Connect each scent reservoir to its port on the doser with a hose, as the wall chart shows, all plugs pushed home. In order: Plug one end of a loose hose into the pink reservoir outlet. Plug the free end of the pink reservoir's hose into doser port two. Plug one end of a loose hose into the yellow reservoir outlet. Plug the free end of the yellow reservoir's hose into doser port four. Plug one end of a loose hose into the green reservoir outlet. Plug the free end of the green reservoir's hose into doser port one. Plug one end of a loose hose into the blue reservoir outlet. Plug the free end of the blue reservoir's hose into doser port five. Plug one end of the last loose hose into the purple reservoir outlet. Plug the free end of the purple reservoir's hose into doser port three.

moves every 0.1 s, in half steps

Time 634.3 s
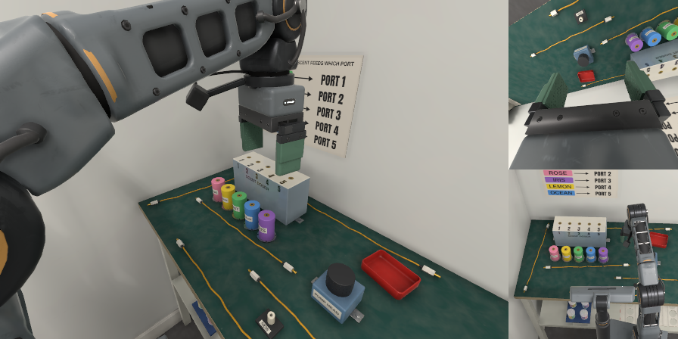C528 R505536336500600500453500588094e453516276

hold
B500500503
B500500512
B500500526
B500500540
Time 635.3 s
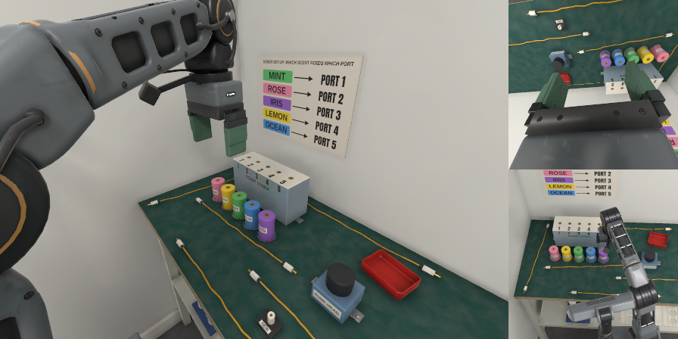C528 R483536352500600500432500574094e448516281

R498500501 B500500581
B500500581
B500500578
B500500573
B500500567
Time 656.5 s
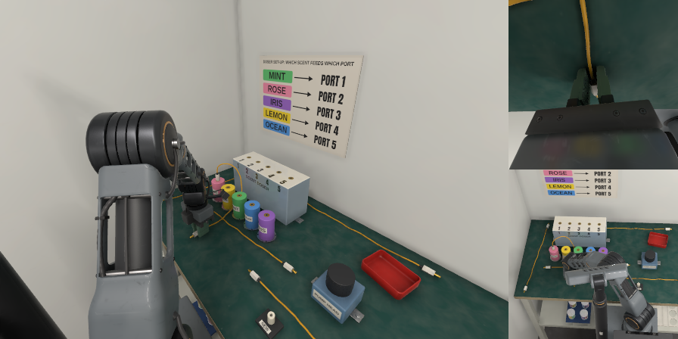C528 R455629396500600500573500432015e458527330

hold
R500482500
R501462502
R505436506502500496500
R514422514506502488500
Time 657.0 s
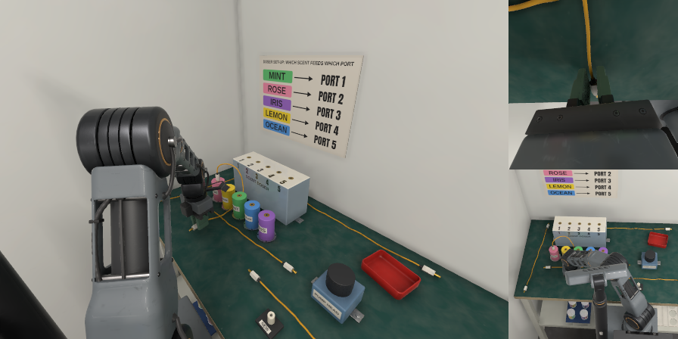C528 R456620397502600501573499432015e458525326

R536420535516504472500
R557428557524506457500
R563434575535506451500
R557438583542504450500
R548436587547500454500
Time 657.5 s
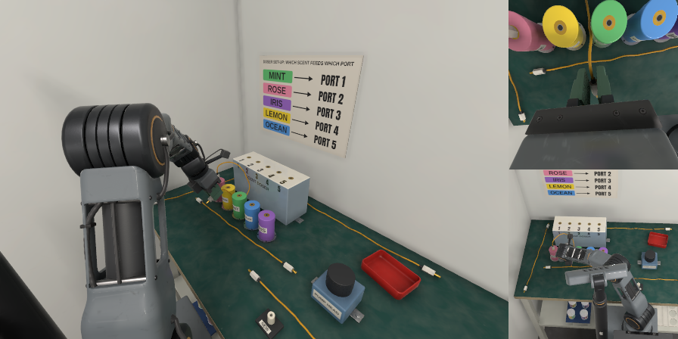C528 R469602413539588526568492427015e457523323

R541436588549500455500
R547434583546502452500
R557432577544504449500
R561424574542506450500
R555418571542506450500
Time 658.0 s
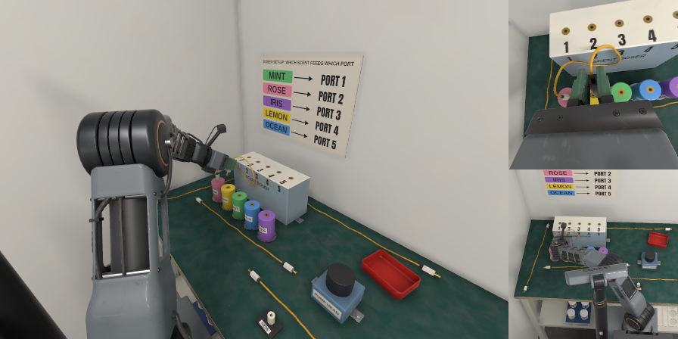C528 R482585431568554550563493422015e456526329

R548418572545502451500
R540424571546500452500
R535452565542496460500
R530484558534494469500
R526510541522496482500
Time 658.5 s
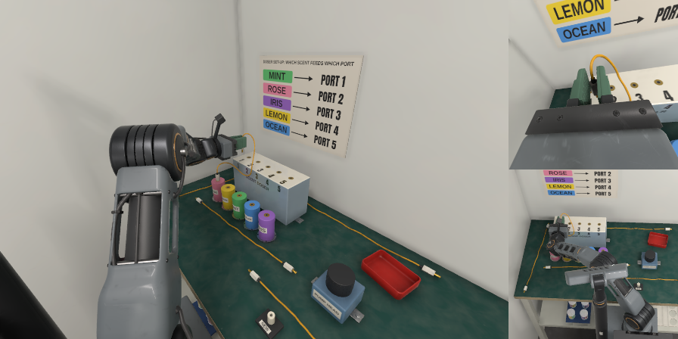C528 R493570450579503561561500421015e457535340

R518522522509498492500
R509516508
R504508502
hold
hold
R500502500
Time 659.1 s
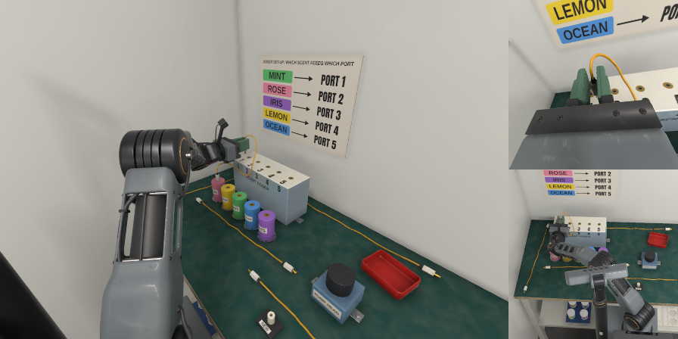C528 R494573451579500562562500421015e458538344

hold
hold
hold
R516502497
R532506495
R544510490
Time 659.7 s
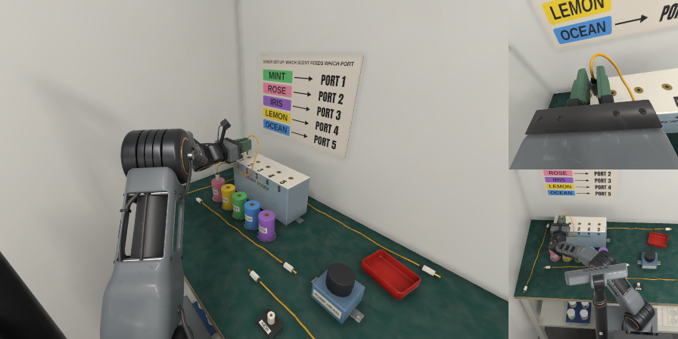C528 R497574451579500562562500421015e459538344

R545514489
R538518490
R528522493
R513520497
R506516498
